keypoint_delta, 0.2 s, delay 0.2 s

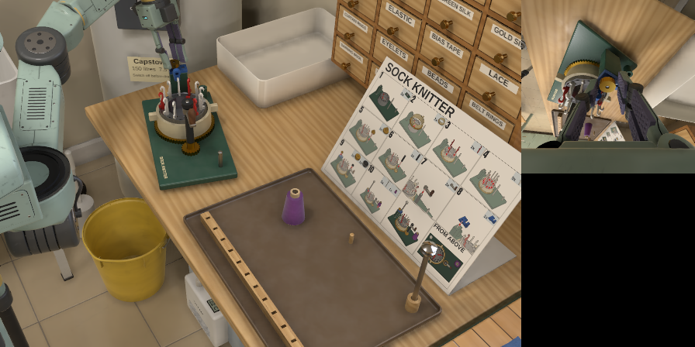R -203 869 1349, 23 95 -19, 64 0 77, 32. Base. Camera 1016, 1 68 73, 100 -2 0

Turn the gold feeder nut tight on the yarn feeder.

R524497479456510536456510536 B500500500
